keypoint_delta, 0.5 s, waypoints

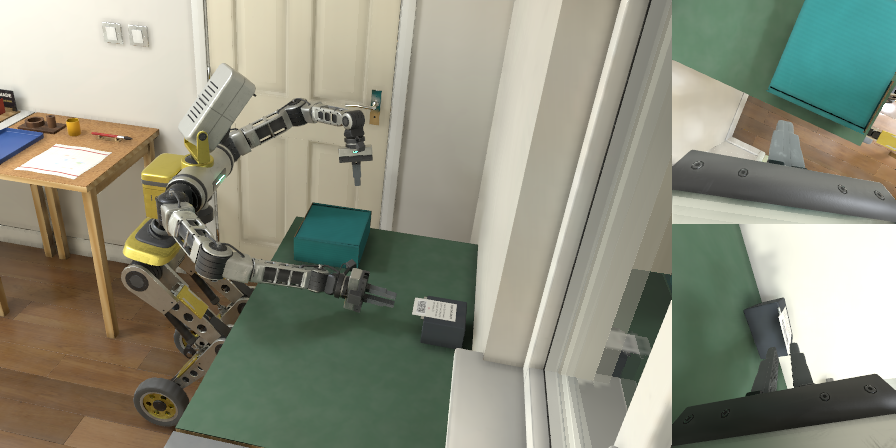R 200 1042 1377, 97 11 -22, 11 -99 -3, 18. L 119 956 1907, 12 96 -24, -99 13 2, 0. Base. Camera 1124, 2 51 86, 100 -5 0

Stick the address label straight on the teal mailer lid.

R568509484500498501499498501 L500500500 B500500500
